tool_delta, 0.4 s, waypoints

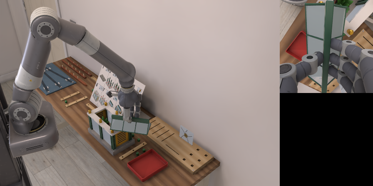R -70 946 1164, 3 100 7, 24 -8 97, 6, tips 0 -16 175, 30 14 178, 0 14 178, -30 14 178. Camera 2026, -1 57 82, 100 2 0

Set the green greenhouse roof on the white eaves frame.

R609575434500497552494t500518491i500491497m500491497r500491497
